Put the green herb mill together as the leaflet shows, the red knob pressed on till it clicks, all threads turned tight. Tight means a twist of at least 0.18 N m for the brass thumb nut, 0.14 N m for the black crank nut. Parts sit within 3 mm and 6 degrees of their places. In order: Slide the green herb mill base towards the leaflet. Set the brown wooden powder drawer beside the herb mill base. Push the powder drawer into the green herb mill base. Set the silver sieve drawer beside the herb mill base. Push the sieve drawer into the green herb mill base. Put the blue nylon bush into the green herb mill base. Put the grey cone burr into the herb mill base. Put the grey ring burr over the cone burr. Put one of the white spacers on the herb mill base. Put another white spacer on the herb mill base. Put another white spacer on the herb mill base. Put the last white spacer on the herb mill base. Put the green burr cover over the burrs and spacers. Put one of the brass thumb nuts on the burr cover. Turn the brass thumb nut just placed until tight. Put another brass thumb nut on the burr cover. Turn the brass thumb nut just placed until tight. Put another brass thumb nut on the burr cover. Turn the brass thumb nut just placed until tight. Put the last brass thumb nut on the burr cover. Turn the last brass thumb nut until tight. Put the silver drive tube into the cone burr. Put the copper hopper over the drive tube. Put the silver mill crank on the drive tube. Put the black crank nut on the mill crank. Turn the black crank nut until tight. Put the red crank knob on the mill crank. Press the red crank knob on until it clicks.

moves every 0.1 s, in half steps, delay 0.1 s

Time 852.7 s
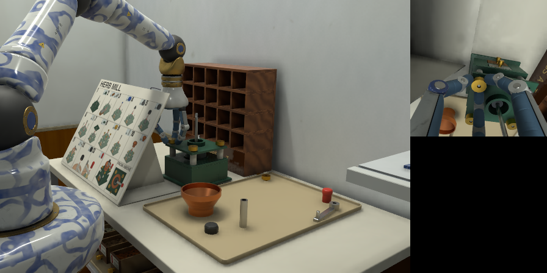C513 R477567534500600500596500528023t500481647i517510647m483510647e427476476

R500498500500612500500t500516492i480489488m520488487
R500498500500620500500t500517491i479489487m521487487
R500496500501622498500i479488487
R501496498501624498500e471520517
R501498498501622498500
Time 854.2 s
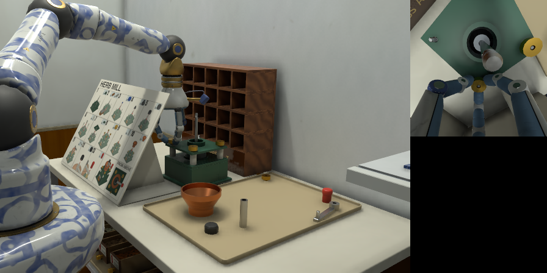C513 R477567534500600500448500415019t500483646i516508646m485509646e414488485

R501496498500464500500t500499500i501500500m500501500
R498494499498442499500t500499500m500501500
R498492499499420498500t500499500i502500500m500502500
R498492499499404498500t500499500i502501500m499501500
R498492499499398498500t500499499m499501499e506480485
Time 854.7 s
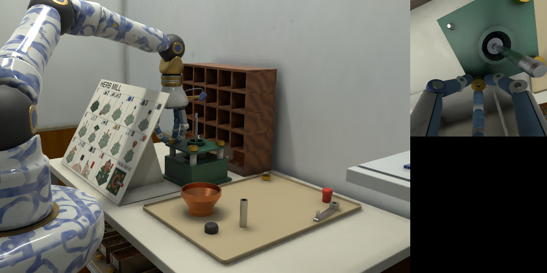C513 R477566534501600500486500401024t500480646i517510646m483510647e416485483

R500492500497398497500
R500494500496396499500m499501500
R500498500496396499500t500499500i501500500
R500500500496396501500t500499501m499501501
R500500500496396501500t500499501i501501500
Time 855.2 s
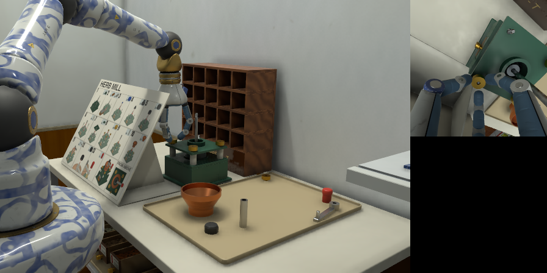C513 R477565534504600500570497429027t500479646i519510646m482511646e419479480

R500502500497396503500m499500500e522488489
R500506500498398506500t500499500m499500500
R500508500498398506500
R502508501498404506500
R500506500499438504500
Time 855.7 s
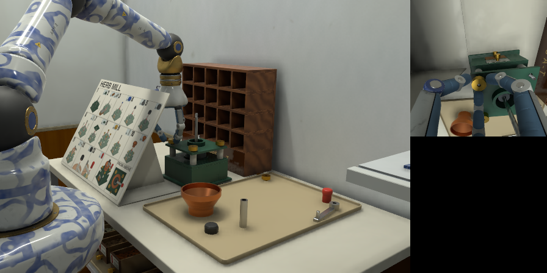C513 R477566534501600500599499515029t500477646i520511646m480511647e425476476

R500502500
hold
hold
R500500500500506500500t500502500i499499500m503499500
R500500500500516500500t500505500i497498500m504498500
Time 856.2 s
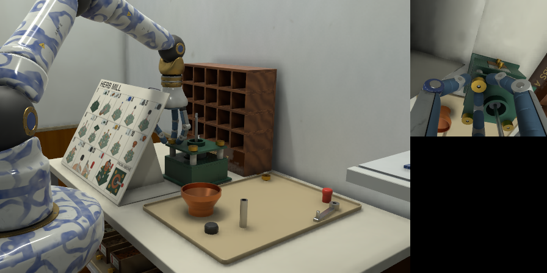C513 R477567534500600500591500541030t500477646i520511646m480511647e428475476

R500500500500540500500m504497500
R500498500500566500500t500504500i496498500m501499500
R500498500500592500500t500503499i497498499m505497498e476512514
R501500498501610498500t500509496i489494494m514492493
R500500500501620498500t500516492i481490488m521487487
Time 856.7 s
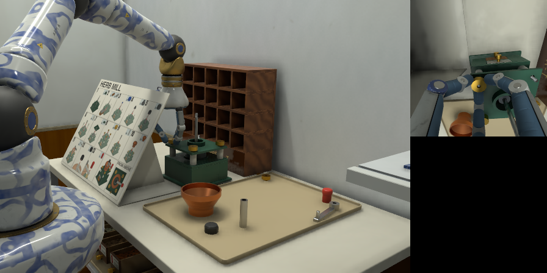C513 R477567534500600500600500497023t500481647i517509647m483510647e425477477

R500500500501624498500t500517491i479489487m522486486
R500498500501622498500m521487486
R500498500501624498500e475522516
R501498498501622498500i479490488
R501498498501622498500m520486487
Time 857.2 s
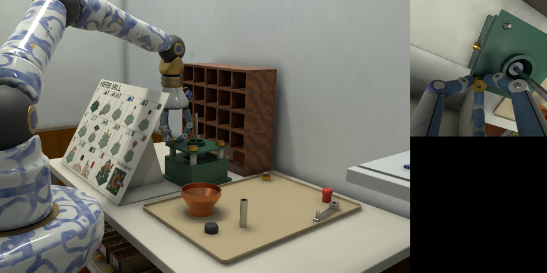C513 R477567534500600500543500410019t500483646i516508645m485510646e419482482

R501498498501622498500e479526515
R501498498501614498500
R501498498500574500500
R501498498500530500500
hold
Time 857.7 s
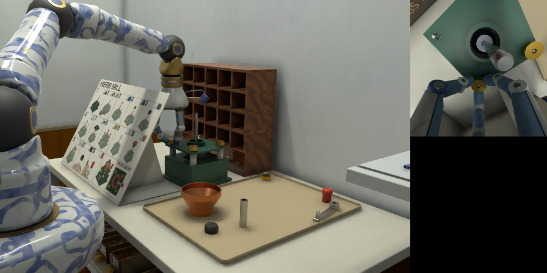C513 R477567534500600500450500413019t500483646i516508645m485509646e414487485

hold
R500498500500494500500t500510495i487494493m514492492
R500498500500484500500t500504498i495498498m505497498
R500496500500464500500t500499500i501500500m499500500
R498494499500440500500t500499500i501500500m500501500
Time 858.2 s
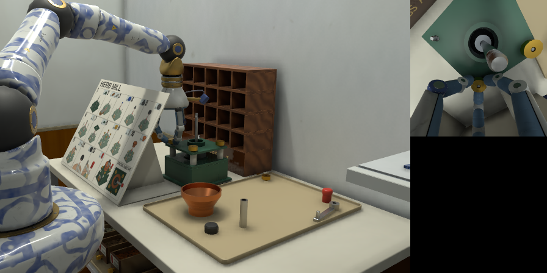C513 R477567534500600500452500412020t500482646i516509645m484509646e415487485

R498492499499418498500t500498500i502500500m500501500e505484491
R501492498499404498500m499501500e503482488
R498492499497400497500
R500492500497398497500
R500494500496398499500t500499500i501501500m499501500
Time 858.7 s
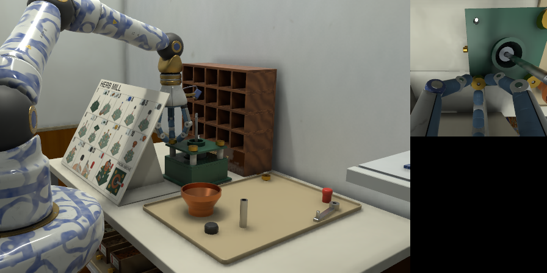C513 R477565534502600500523499403025t500479646i518510646m482510647e416483482

R500498500496396501500t500498501m499501500
R500500500498396501500i501501501m499501500
R500500500498396501500i501501501m499501500e518484488
R501502498497398503500t500499500
R500506500497396503500
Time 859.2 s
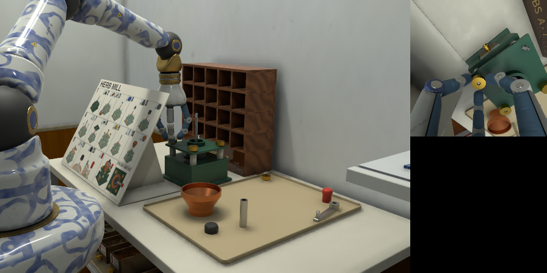C513 R477565534503600500591497460028t500478647i519511647m481511647e421477478

R502508501498398506500
R500510500498404506500
R500506500499438504500
hold
R500498500500496500500
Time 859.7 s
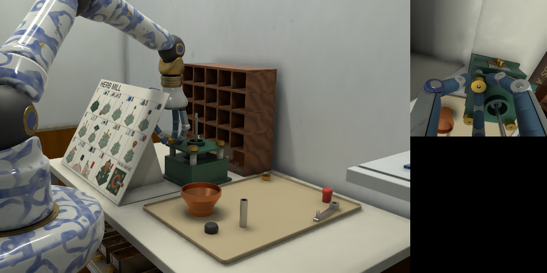C513 R477567534500600500592500539029t500477647i520511647m480511647e428475476

hold
Rt500503500i497499500m502499500
Rt500506500i495498500m504497500
Ri496497500
Rt500503498i496497498m504498498
Rt500509495i488493493m513493493
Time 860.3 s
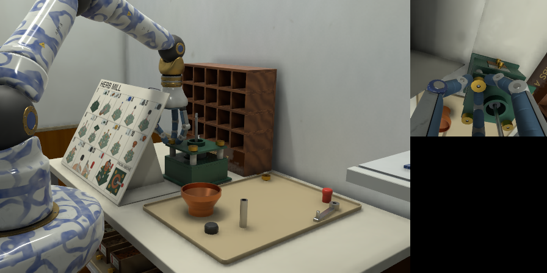C513 R477567534500600500591500541023t500481647i517510647m482510647e428475476

Rt500515492i480489488m520489488
Rt500518491i478488486m523487486
Rt500515492i481490488m519488488
Rt500514493i482491490m518488489
R500498500500506500500
R501498498500512500500
R501498498500516500500
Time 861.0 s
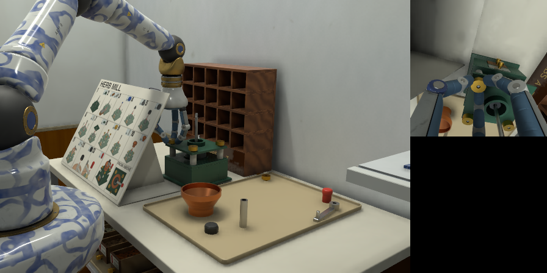C513 R477567534500600500592500538020t500482646i515508646m484510646e428475476

R500498500500520500500
R500498500500522500500
R500498500502522501500e491504504
R501498498502522501500
R501498498500522500500
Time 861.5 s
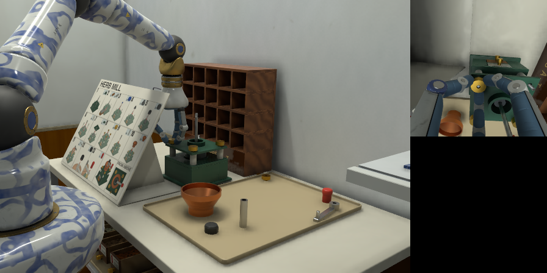C513 R477567534500600500598500521020t500482646i515508646m484510646e427476476

R500498500500522500500m517487489
R500498500500522500500
R501498498500524500500
R499498498500524500500
R498498499500526500500
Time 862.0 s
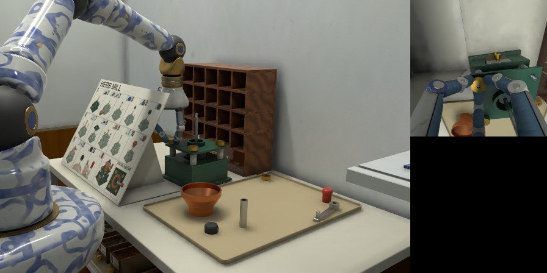C513 R477567534500600500600500501020t500482646i515509646m484509646e425477477

R500498500500528500500t500515493i480491488m519487488
R501498498500530500500t500517491i478489486m521485485
R501498498500530500500t500518491i477489485m523485485
R498498499500530500500t500515492i480490488m519486487
R498498499500530500500t500517491i478489486m521486486
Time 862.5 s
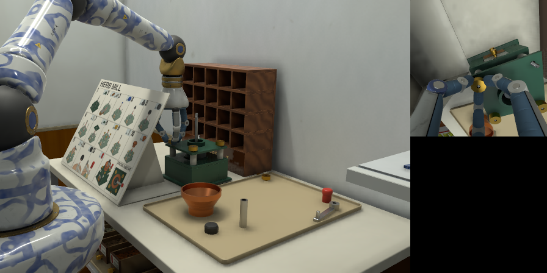C513 R477567534500600500597500475019t500482646i515509646m484509646e424478478

R498498499500530500500
R499498498500530500500t500519490i476488484m523484484
R499498498501530498500i475487483m524483483
R498498499501534498500
R498498499500544500500t500520489i474488483
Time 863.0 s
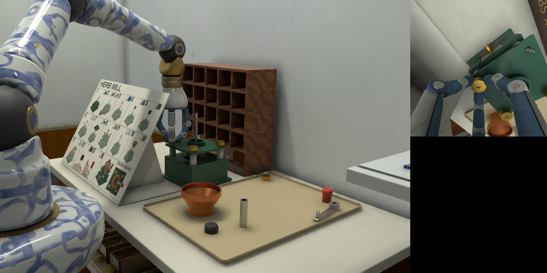C513 R477567534500600501587500450019t500482646i515508646m484510646e423478479

R500498500500554500500e487514511
R501498498500560500500
R501498498500560500500t500516491i475493485m521484485
R501498498500560500500t500517491i473492484m522482484
R500498500500560500500t500519490i471492483m522481483
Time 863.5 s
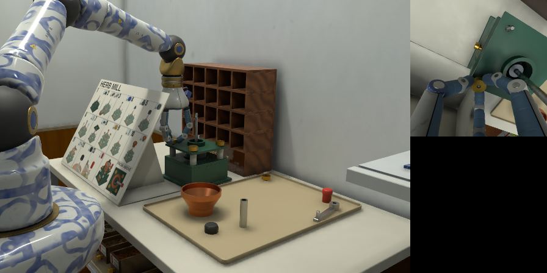C513 R477567534500600500553500415019t500483645i516506646m485510645e420481481

R498498499500562500500
R498498499500562500500m522480483
R498498499501562498500
R500498500501558498500
R500498500500544500500i470494482m520479483e489514510
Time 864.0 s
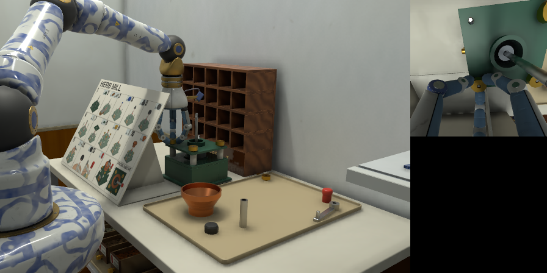C513 R477567534500600500501500400019t500483645i517506646m486511645e417483483

R501498498500530500500
R501498498500524500500i469495482m519477483
R501498498500522500500
R500498500500494500500
Ri469496482m519476483
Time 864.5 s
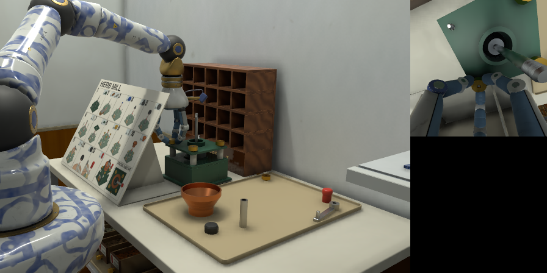C513 R477567534500600500477500403019t500483645i517506646m487512645e416486484

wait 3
Rt500513494i480493489m515485489
Rt500503499i495499498m503496498
R500496500t500499500i501500500m499500500
R501490498500500500500t500499500i501501500m499500500
R503466497500488500500t500498500i500501500m498500500
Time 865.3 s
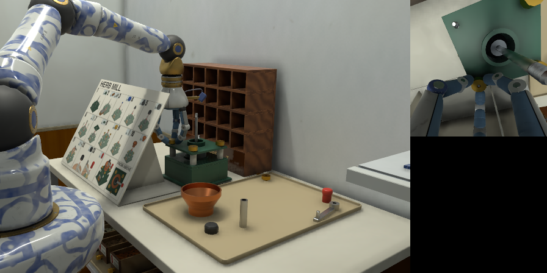C513 R477567534500600500484500401022t500482646i517508646m485512646e416485484

R508436494501472498500t500499499
R518410488501446498500t500499500i501502500
R526398482501424498500t500498500i502502500m498500500
R534418480501412496500t500498501m497500501e528460466
R539446477501408496500e528470472
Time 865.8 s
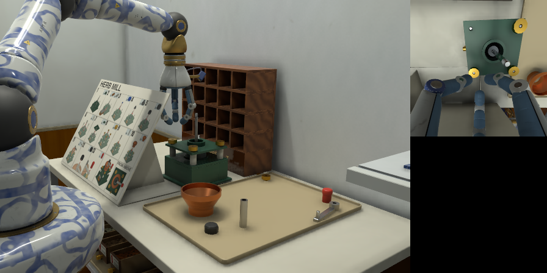C513 R480550532502600501520501402025t500479646i518510646m483512646e419476477

R539470479499406496500t500499501i501501501e529478477
R539482477499406496500e529480477
R539490477498406493500i500501500
R542494476498406493500
R544498476498408493500
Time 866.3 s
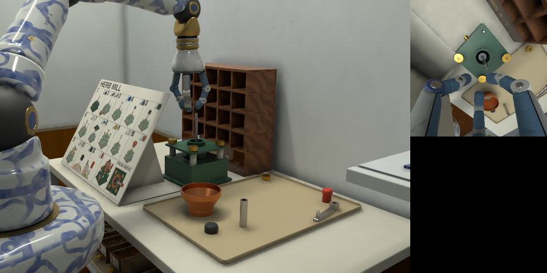C513 R491541526504600504586498449029t500477647i520511647m481512647e427470471

R546502475498408493500
R544506476498408493500
R543508480496408493500
R541510484496406491500
R542514489496408491500e529502493
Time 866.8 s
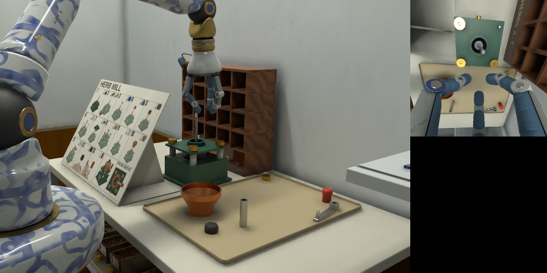C513 R502542520507600507595492530029t500477647i519511646m481512647e436467465

R546518490494408490500
R555526494494408490500
R571544505495406488500
R587562517495408488500
R593580531493408488500
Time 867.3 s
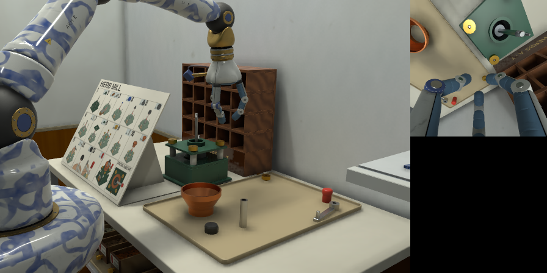C513 R516548519509599509541488591029t500477647i520511646m481512647e447471465

R593586537493408488500
R585582539493414488500
R577576537495424488500
R558560530496442491500
R540540519498460491500
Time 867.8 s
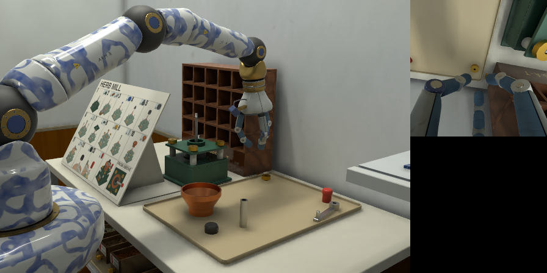C513 R539569528511599511464494593029t500477647i520511646m481512647e469496470

R524522513500476494500
R512512507499486496500
R505506503
hold
hold
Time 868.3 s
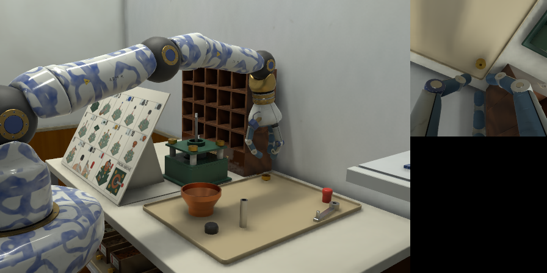C513 R545575531513598512445498583029t500477647i520511646m481512647e475508470

hold
hold
R498528499499500502500
R499554498
R499564498
R499552498
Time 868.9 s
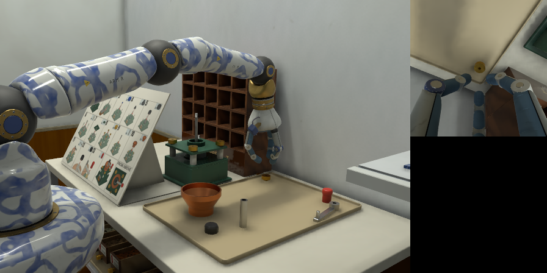C513 R545580531512599511445497583029t500477647i520511646m481512647e476510470

R499544498500500500500
R501536498
R500520500
hold
hold
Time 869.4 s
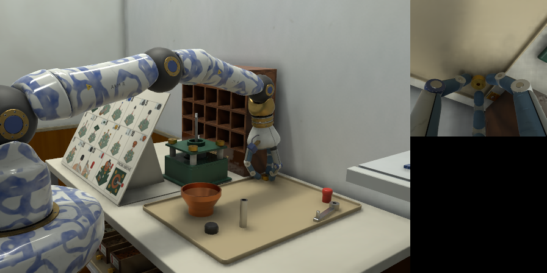C513 R545591530512599511445497583029t500477647i520511646m481512647e476514471

hold
R496500493499500502500
R492502485497500503500
R487500478494500507500
R484500475492500508500
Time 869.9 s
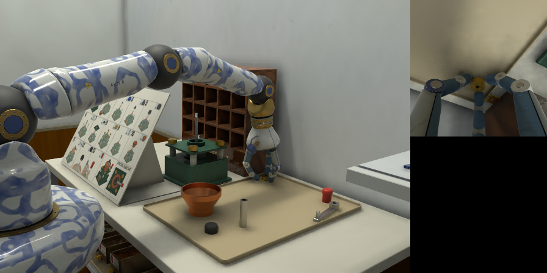C513 R543591528511599510445497583029t500477647i519511646m480512647e476512471

R483500471491500510500
R483500471491500510500
R485500471491500510500e494494498
R484498475492500508500
R488500482494500507500
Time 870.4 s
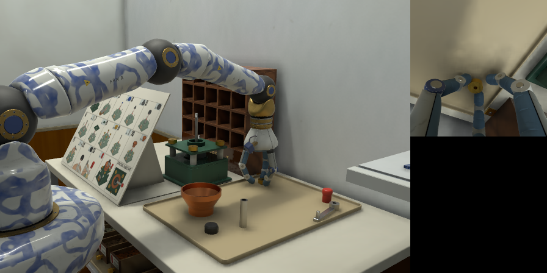C513 R539592521503600503445499583029t500477647i519511646m480512647e475509470

R493500486497500505500
hold
hold
R498500499
hold
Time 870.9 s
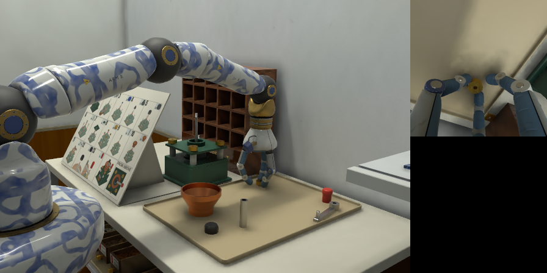C513 R538592519500600501445499584029t500477647i519511646m480512647e475509470

hold
R504498501
R508498500
R508500500
R504500501
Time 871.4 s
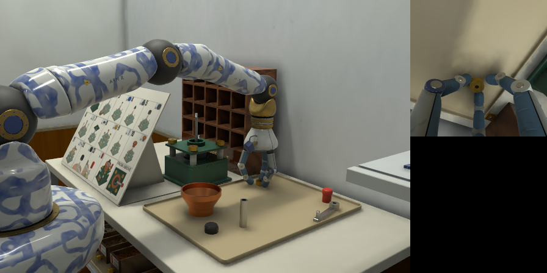C513 R539592519500600500445499584029t500477647i519511646m480512647e476510470

hold
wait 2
Rt500505500i497498501m504497500
hold
Rt500505498i496497498m505497498
Rt500511494i486492492m514491492
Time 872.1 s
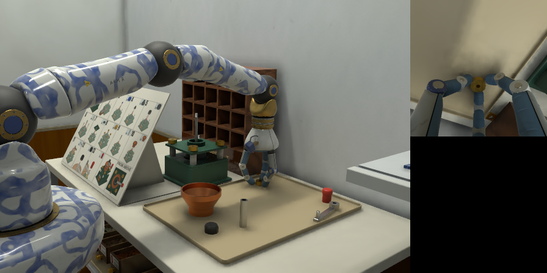C513 R539592519500600501445499584024t500481647i518510647m482511647e476511470

R498484499498496499500t500509496i489494494m511493494
R494458498498492499500t500509496i489494494m512493494
R479430501500474500500t500514493i483490490m518489489
R454412500500448500500i482490490
R437404502500428500500t500515492i481490489m519488488
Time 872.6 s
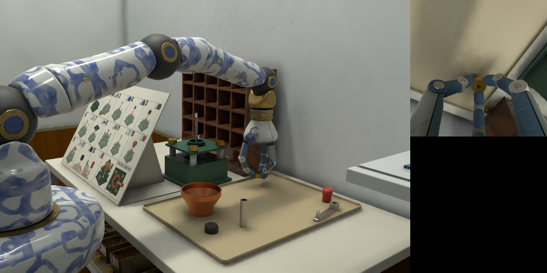C513 R537584519500600500438500579020t500482646i516509645m485510646e474505469

R428402506499418502500t500518490i478488486m522486485
R428410514499414502500t500521488i475486483m525484482
R426424528498414501500t500522487i472485480m527483480
R425446546498414501500t500523487i472484480m528483479
R429466566498416501500e472500521
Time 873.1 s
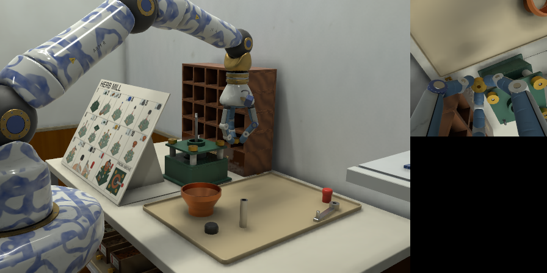C513 R519561522500600501402500518019t500483645i515509645m485509645e462482465

R429482580499422502500t500523486i471484479m529482478
R426496592499432502500
R435504588500438500500
R447506575500438500500
R466512551502450501500t500523486i471483478m529481477
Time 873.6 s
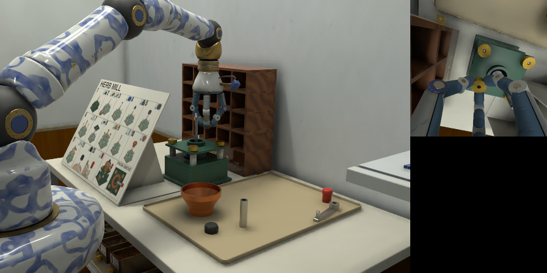C513 R501556542500600499412500453018t500484645i515509645m485510645e457488474

R483524524502474501500i470483478m530481477
R497528505t500524486
R500520500
R501510498
R500502500500500500500
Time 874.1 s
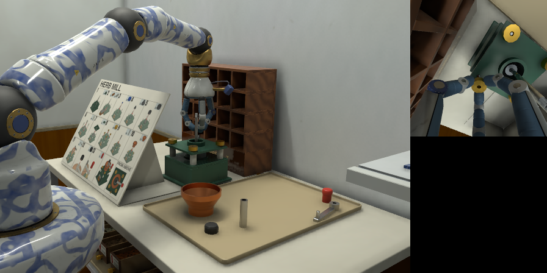C513 R496562549500600500425500434018t500484645i515509645m485509645e456493478

hold
hold
Rt500523487i471484479m529482478
R502502499
R502504499
R502506501
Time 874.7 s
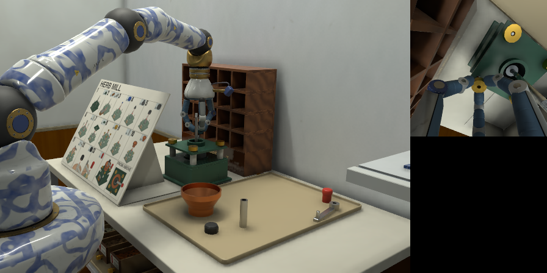C513 R496562549500600500425500434018t500484645i515509645m485509645e456494478

R500508500
R500510500
R500512500
R500512500
R500498500
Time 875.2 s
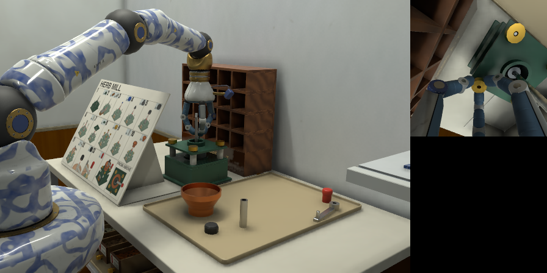C513 R496565549500600500425500434018t500484645i515509645m485509645e456494478

hold
hold
hold
hold
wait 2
R502502499
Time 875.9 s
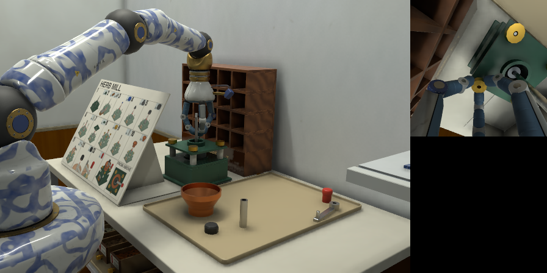C513 R496564549500600500425500434018t500484645i515509645m485509645e456494478

R502504499
R501504498
R500506500
Rt500522487i472484480
R502504501
